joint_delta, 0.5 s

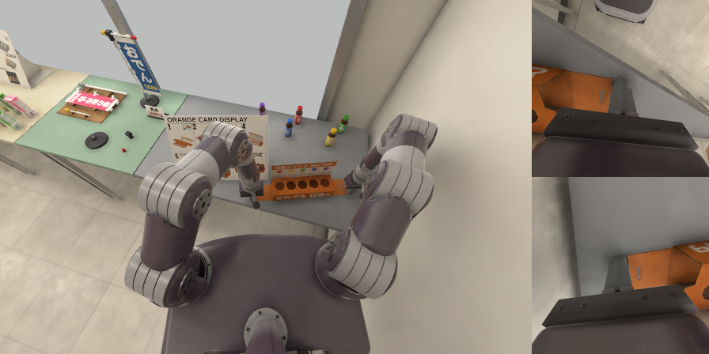R joints 31 61 22 82 0 14 -34, 409 -400 12, 1 0 -100, -4 100 0, 0. L joints -24 46 48 74 1 11 26, 388 40 12, 0 0 -100, -4 100 0, 0. Torso joints 826. Base. Camera 10 -4 864, 50 -2 -87, -4 -100 0

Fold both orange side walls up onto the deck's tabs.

R491490506512495491513501 L490499496499502504508500 B500500500
